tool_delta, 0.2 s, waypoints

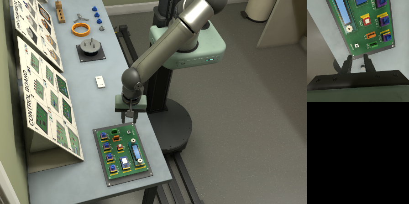R 22 1019 771, 0 100 0, -100 0 -7, 32. Base. Camera 1087, 9 76 65, 99 -11 0

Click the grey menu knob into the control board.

R462507503500500463500 B500500500
